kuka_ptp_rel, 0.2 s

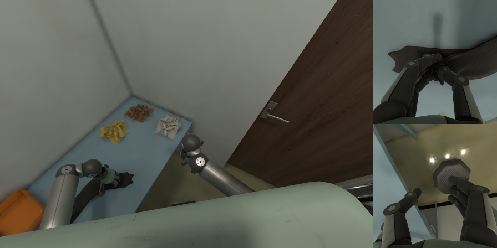R joints 1 12 -44 112 32 -107 151, 370 -66 944, 0 0 -100, -73 -68 0, 57, tips 0 -38 145, 23 36 147, 0 36 147, -23 36 147. L joints -4 23 9 86 -82 -67 -19, 372 375 826, -1 1 -100, 2 100 1, 1, tips 0 6 145, 23 3 145, 0 -12 149, -23 0 145. Torso joints 941. Base. Head -9 54. Camera 125 -9 1657, 58 -9 -81, -15 -99 0

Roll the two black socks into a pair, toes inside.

R: PTP_REL {A1 0.08, A2 0.04, A3 -0.04, A4 0.11, A5 -0.02, A6 -0.16, A7 0.07}
R: GRIP(57.1)
L: PTP_REL {A1 0.79, A2 6.62, A3 -8.30, A4 0.57, A5 1.97, A6 6.59, A7 6.29}
L: GRIP(0.0)
SET_torso({t1 -1.0})
